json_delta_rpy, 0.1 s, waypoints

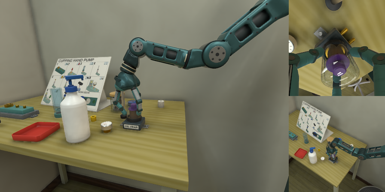R 596 170 72, -16 -8 -98, -88 -45 18, 58, tips 0 -38 153, 32 19 153, -33 19 153. Base. Camera 348 629 261, 38 -89 -24, -92 -39 -2

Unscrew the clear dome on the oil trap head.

{"arm": {"position": {"x": -0.6, "y": 0.0, "z": 0.1}, "rotation": {"roll": -0.2, "pitch": 0.3, "yaw": 17.9}, "grip": 0.28, "thumb": {"thumb_x": 0.0, "thumb_y": 18.3, "thumb_z": -6.3}, "index": {"index_x": -21.3, "index_y": -12.7, "index_z": -8.7}, "middle": {"middle_x": 21.9, "middle_y": -12.7, "middle_z": -8.7}}, "base": {"forward": -0.2, "left": 0.0, "turn_left": 0.0}}
